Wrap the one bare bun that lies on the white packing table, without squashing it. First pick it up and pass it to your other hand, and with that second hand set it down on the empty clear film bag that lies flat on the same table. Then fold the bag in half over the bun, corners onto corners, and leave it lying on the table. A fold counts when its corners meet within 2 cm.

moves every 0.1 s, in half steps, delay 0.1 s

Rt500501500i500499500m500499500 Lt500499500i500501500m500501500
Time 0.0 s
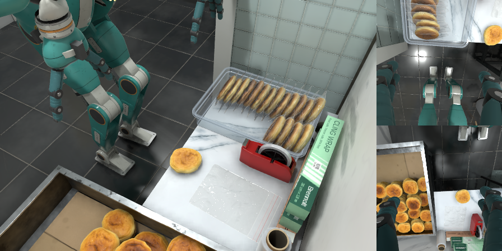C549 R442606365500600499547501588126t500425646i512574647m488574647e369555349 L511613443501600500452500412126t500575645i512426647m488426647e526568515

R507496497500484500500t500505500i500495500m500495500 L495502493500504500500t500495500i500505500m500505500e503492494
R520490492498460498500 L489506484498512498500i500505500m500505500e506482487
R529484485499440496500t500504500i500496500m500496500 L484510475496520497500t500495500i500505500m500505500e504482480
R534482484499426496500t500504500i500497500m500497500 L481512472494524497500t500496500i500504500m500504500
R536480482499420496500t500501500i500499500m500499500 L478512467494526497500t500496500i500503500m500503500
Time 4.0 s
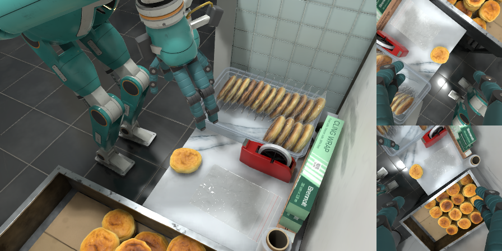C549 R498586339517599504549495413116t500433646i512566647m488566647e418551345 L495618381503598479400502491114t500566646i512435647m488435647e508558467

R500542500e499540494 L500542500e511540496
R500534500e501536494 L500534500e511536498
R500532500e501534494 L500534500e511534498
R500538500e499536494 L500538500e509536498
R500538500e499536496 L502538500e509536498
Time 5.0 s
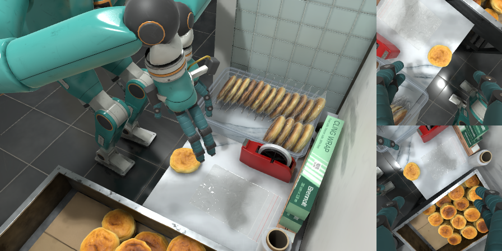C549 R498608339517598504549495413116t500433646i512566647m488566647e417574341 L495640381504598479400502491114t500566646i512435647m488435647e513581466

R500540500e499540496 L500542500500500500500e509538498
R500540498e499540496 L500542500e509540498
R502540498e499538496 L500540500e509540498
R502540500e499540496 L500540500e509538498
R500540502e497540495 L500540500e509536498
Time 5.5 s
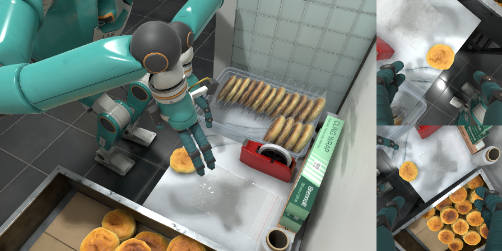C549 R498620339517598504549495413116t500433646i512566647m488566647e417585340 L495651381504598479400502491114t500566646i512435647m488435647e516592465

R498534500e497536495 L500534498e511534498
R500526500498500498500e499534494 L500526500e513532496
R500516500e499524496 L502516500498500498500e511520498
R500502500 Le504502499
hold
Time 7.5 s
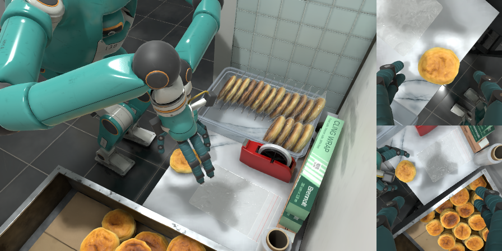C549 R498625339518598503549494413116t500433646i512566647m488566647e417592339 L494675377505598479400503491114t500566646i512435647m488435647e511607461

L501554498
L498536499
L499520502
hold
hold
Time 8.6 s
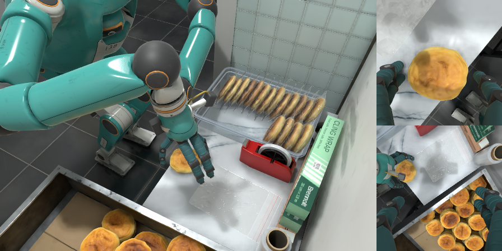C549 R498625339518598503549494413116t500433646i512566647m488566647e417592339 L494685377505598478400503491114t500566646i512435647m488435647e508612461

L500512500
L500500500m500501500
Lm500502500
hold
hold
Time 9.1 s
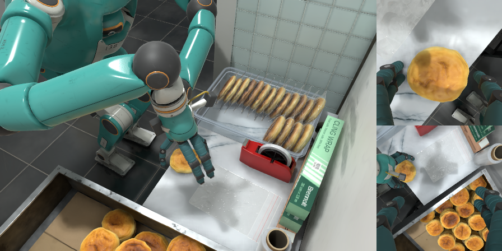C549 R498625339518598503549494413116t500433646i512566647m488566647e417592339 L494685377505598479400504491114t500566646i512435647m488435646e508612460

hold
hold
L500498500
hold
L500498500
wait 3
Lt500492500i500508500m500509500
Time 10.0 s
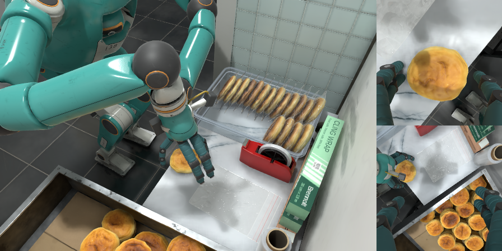C549 R498625339518598503549494413116t500433646i512566647m488566647e417592339 L494685377505598478400503491114t500566646i512435647m488435646e508612461

Lt500488500i500511500m500513500
Li500511500m500513500
Lt500493500i500511500m500513500
Lt500496500i500511500m500513500
Lt500495500i500511500m500511500
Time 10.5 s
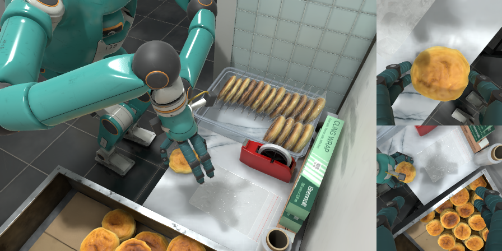C549 R498625339518598503549494413116t500433646i512566647m488566647e417592339 L494685377505598478400503491085t500554646i512451647m488453646e508612461

Lt500493500i500510500m500505501
Lt500491500i500504500m500505500
Lt500490500i500504500
Lt500500499i500502500m500502500
Lt500501500i500503500m500503500
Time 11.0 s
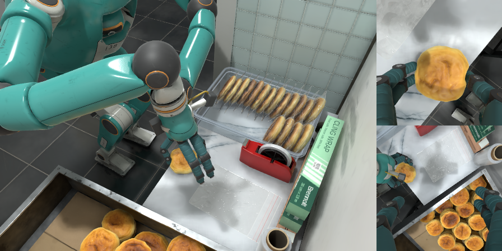C549 R498625339518598503549494413116t500433646i512566647m488566647e417592339 L494685377505598478400503491072t500547646i512458647m488458647e508612461

Lt500501500i500504500m500504500
Lt500498500
hold
Lt500497500
L500488500499498506500i500503499m500504500
L500466500495496513500
L505450498492494520500t500497500
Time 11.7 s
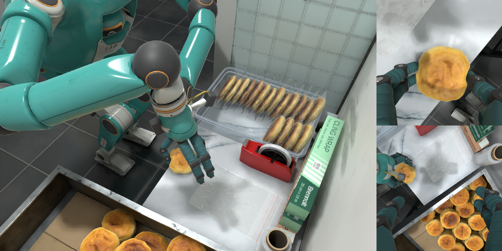C549 R498625339518598503549494413116t500433646i512566647m488566647e417592339 L494684377504598478400501490072t500549645i512460647m488459647e509612461

L505448494490494529500i500502500m500503500
L507456490490492533500t500497500
L508466488489490535500
L509474487487490534500
L507478486487492534500t500497500i500502500
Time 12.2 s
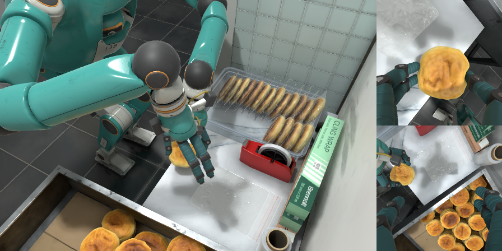C549 R498625339518598503549494413116t500433646i512566647m488566647e417592339 L495671374477592467406471484069t500547645i512462646m488461647e517612468

L507478486488492532500m500503500
L507478486487490534500
R498502508 L507478486487490534500i500502500
R496506525 L509478487489490535500
R494510538 L506478488490492533500t500497500i500502500
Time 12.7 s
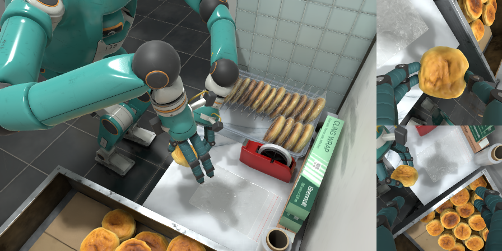C549 R498626341518598503549494413116t500433646i512566647m488566647e416592339 L497664370454576454422441481067t500546645i512463647m488462647e517617472

R494514546 L506480488488492532500
R493516553 L507478486487490534500i500502500m500503500
R492516554 L507478486487490534500
R491514552 L506478485487490534500i500502500
R492512546 L505480487487490534500
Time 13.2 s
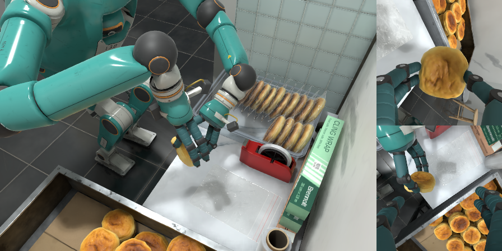C549 R496630354518598503549493413116t500433646i512566647m488566647e415594339 L498658366437552442446417484065t500545645i512463647m488463647e514622472

R495510536 L506482488489492530500t500497500i500502500
R497508528 L505484489492494525500
R497506519 L502488492494494517500
Li500502500m500503500
L500500500499500502500
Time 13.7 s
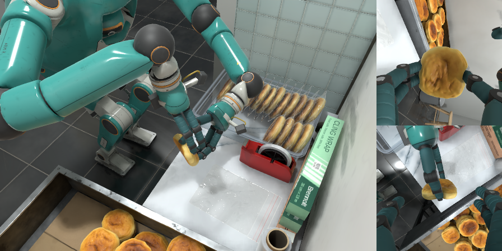C549 R495632362518598503549494413116t500433646i512566647m488566647e416595339 L499653363432532434468406488064t500544645i512464647m488463647e511625471

hold
hold
R494528495
R489558487
R492574489500502500500 Lt500499500
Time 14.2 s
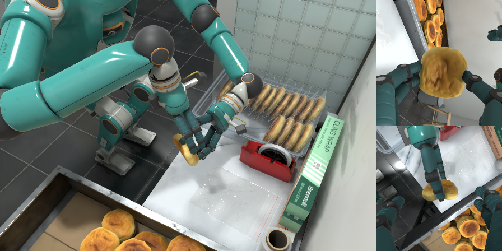C549 R494636361518598503549494413116t500433646i512566647m488566647e413597339 L499653363431531434468406489063t500544645i512465647m488464647e511624470

R503576495
R509562500 Lm500501500
R508546502
R504524502
hold
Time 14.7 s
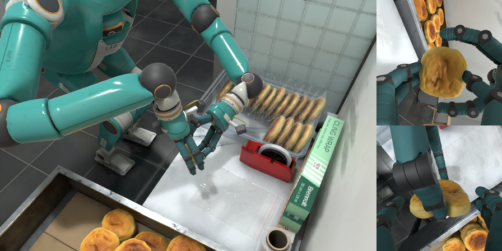C549 R495653360518598503548494413116t500433646i512566647m488566647e413603340 L499653363431531434468406489063t500544645i512465647m488464647e511624470

hold
Rt500504500i500496500m500496500
Rt500512500i500488500m500488500
Ri500488500m500488500
Rt500508500i500488500m500488500
Rt500505500i500488500m500488500
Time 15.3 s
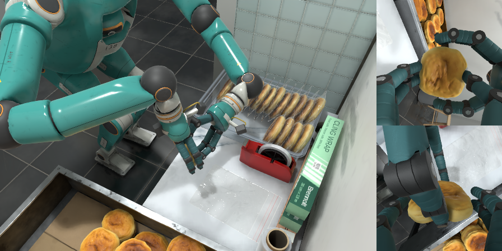C549 R495653360518598503548494413095t500443646i512555647m488555647e412603340 L499653363431531434468406489063t500544645i512465647m488464647e511624470

Rt500504500i500495500m500495500
Rt500506500i500495500m500495500
Rt500508500i500496500m500496500
Rt500498500i500497500m500497500
Rt500498500i500497500m500497500
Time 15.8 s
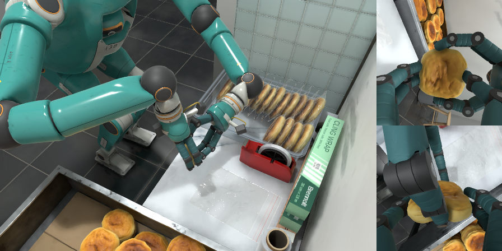C549 R495653360518598503548494413078t500451646i512546647m488546647e412603340 L499653363431531434468406489063t500544645i512465647m488464647e511624470

Rt500499500i500496500m500496500
hold
Rt500503500i500496500m500496500
hold
Rt500503500i500497500m500497500
Ri500497500 Li500501500
Ri500497500 L501502498t500503500i500495500m500496500
Rt500502500i500497500m500497500 Lt500509500i500486500m500486500
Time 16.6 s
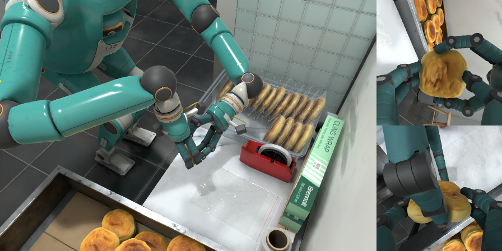C549 R495653360518598503548494413073t500451646i512542647m488541647e412603340 L499653363431531434468406489063t500545645i512464647m488464647e511624470

Rt500502500i500497500 L502504501t500512500i500480500m500480500
Rt500502500 Lt500511500i500484500m500482499
L502504501t500506500m500490499
hold
hold
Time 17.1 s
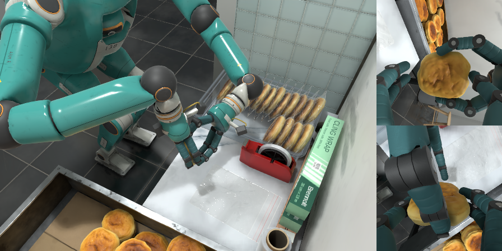C549 R495653360518598503548494413071t500452646i512540647m488539647e412603340 L500654363431531434468406489097t500558646i512444647m488443647e511624470

hold
hold
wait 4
R502508487502502496500t500502500i500498500m500498500 L519494516
R509516473503506490500 L534490535
R530522468504512484500t500503500 L527492548496504495500
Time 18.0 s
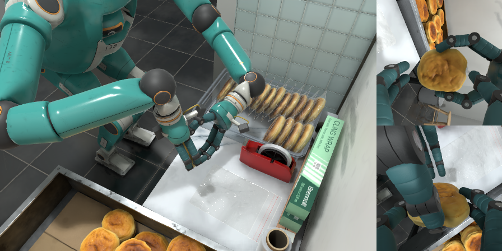C549 R496655358522598504546493412069t500453646i512539647m488539647e411604340 L503653367432531434468406489098t500558646i512444647m488443647e514625474

R549524467504514479500i500498500m500498500 L508500551489508490500
R560528466504518475500 L470514541483512485500
R566528464506520471500i500498500 L431528525481514481500
R567530462506520471500 L412532518477514479500
R568530460504520471500 L415532517477512479500
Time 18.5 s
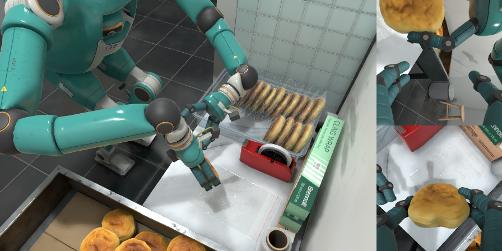C549 R513662348544590503529489405067t500454646i512538647m488538647e413612342 L492657377430532436453412507098t500558646i512444647m488443647e515637486

R568530460504520471500 L424528517479506476500
R564530463504520471500t500501500 L434522515480498474500
R554524474504520471500 L443518515480490474500
R542516483504520471500 L447518516480488474500
R532510490506520471500 L450518515481488475500e483532538
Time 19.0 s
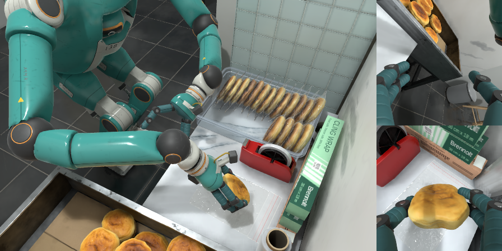C549 R529668339566575497508489401067t500454646i512538647m488538647e416623347 L475664381441536428432430521098t500558646i512444647m488443647e512646498

R528510494506520471500 L452522511479488476500e475534535
R524510497504520471500 L459532506479488476500
R527508496504520471500 L468544501479488476500
R527508496506520471500 L471550499476490476500
R524508497505518473500 L475554496477490475500
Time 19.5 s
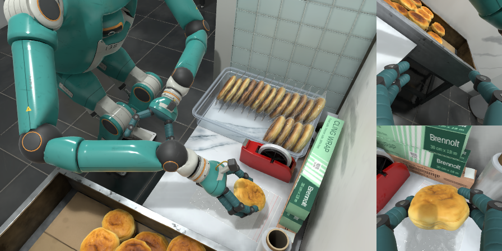C549 R537670338583555487487495401067t500454646i512538647m488538647e414636354 L464674382458531415416453525098t500558646i512444647m488443647e502656505

R520508497503516477500 L475554496477490475500
R517504497504514479500 L475554496479490476500
R510504498 L477554497479488476500
L475554496476488476500
L475554496476490476500
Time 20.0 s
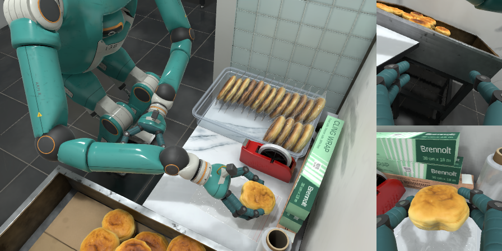C549 R541671337588543480478500403067t500454646i512538647m488538647e416644361 L458688380473520406405480523098t500558646i512444647m488443647e488663508

L478552495479490476500
L479546496481490479500
L483536498486492484500
L491522500491496491500
hold
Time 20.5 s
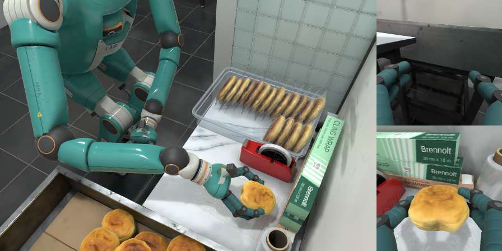C549 R541671337588543480478500403067t500454646i512538647m488538647e416644361 L453699379482508402402500518098t500558646i512444647m488443647e479665504

hold
hold
R505518498
R509536496498502499500
R509538496
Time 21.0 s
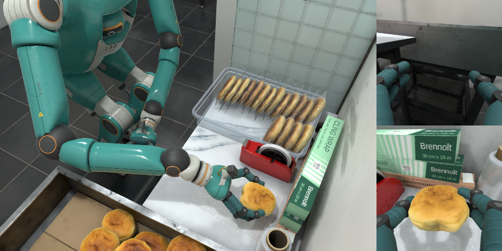C549 R542675337588543479477500403067t500454646i512538647m488538647e417645362 L453699379482508402402500518098t500558646i512444647m488443647e479665504

R507532495
R505526496
R504520497
R503510499
R502502501501500498500
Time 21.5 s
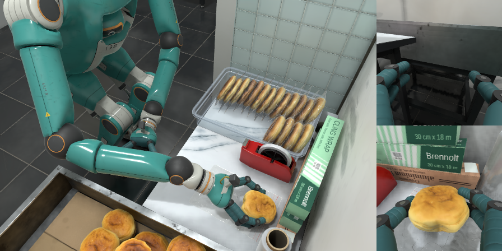C549 R543682336588543479477500403067t500454646i512538647m488538647e419646364 L453699379482508402402500518098t500558646i512444647m488443647e479665504

hold
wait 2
Rt500500499
Rt500496500i500505500m500505500
Rt500489500i500515500m500515500
Rt500486500i500522500m500521500
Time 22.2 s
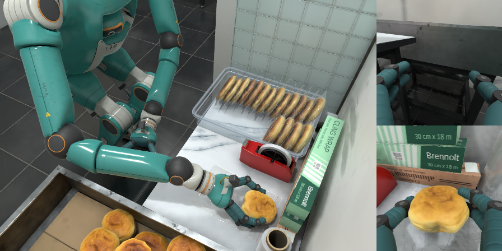C549 R543682336588542479477500403072t500451645i512540647m488540647e419646364 L453699379482508402402500518098t500558646i512444647m488443647e479665504

Rt500488500m500518500
hold
Ri500504499m500504499
hold
hold
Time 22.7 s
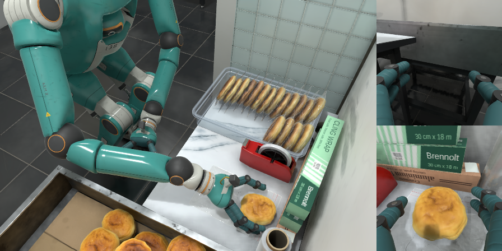C549 R543682336588542479477500403105t500438646i512560647m488560647e419646364 L453699379482508402402500518098t500558646i512444647m488443647e479665504

hold
hold
hold
R493480501503502511500t500504500i500498500m500497500
R485462503507504522500
R484460505508504529500t500503500
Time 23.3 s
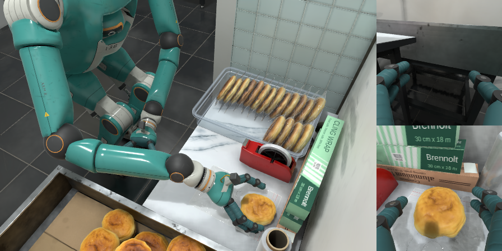C549 R541678336584550479475501403102t500440646i512560646m488559646e419644362 L453699379482508402402500518098t500558646i512444647m488443647e479665504

R487468507510504532500t500499500m500500501
R490482506512504533500t500499500m500501500
R493494505511504535500
R495500506511504535500
R496500507511506535500
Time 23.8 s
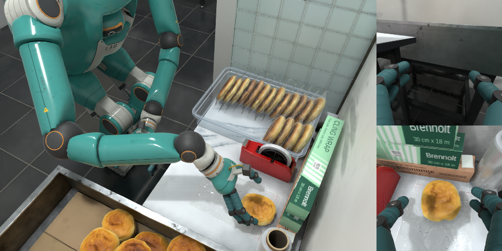C549 R538674338563575482471502404102t500440646i512559646m488559646e427635357 L453699379482508402402500518098t500558646i512444647m488443647e479665504

R496500507511506535500
R496500507512504533500
R495500504510504532500
R497500505510506532500
R496500507511506535500
